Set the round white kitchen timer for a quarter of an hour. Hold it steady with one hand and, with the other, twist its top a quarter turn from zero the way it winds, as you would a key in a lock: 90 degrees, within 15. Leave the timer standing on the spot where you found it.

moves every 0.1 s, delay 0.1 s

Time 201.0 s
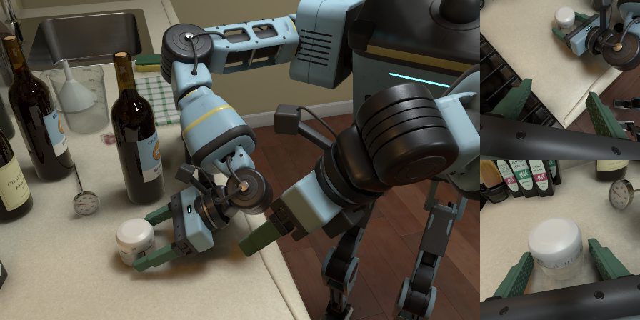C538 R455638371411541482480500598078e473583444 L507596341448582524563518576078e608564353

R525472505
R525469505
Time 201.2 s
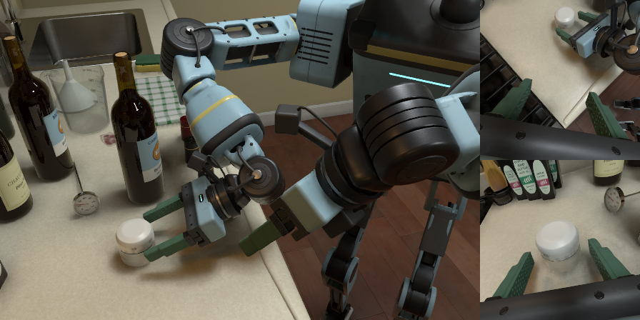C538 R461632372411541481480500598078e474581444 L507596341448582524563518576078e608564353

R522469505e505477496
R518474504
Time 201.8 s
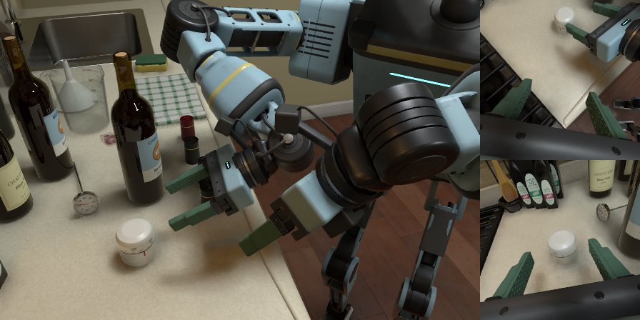C538 R470619374411541482480500598078e476571443 L507596341448582524563518576078e608564353

hold
hold
hold
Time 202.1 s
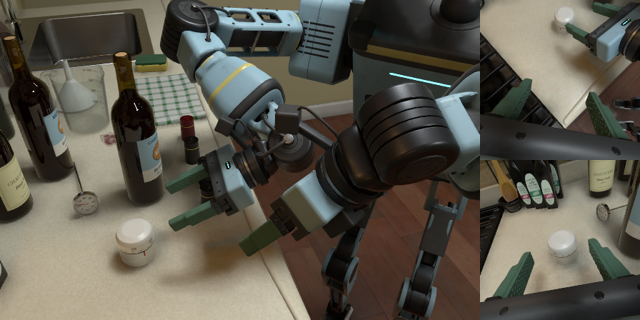C538 R470619374411541482480500598078e476571442 L507596341448582524563518576078e608564353

hold
hold
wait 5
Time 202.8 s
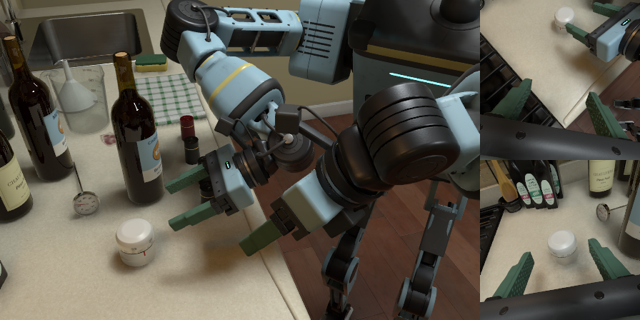C538 R470619374411541482480500598078e476571442 L507596341448582524563518576078e608564353

hold
hold
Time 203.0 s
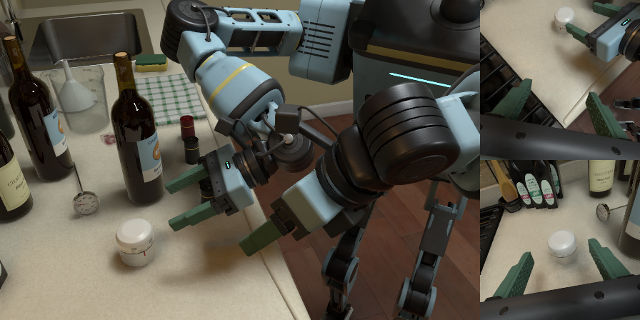C538 R470619374411541482480500598078e476571442 L507596341448582524563518576078e608564353

hold
hold
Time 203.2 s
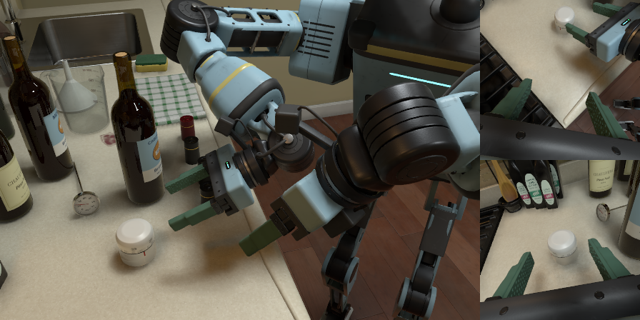C538 R470619374411541482480500598078e476571442 L507596341448582524563518576078e608564353

done
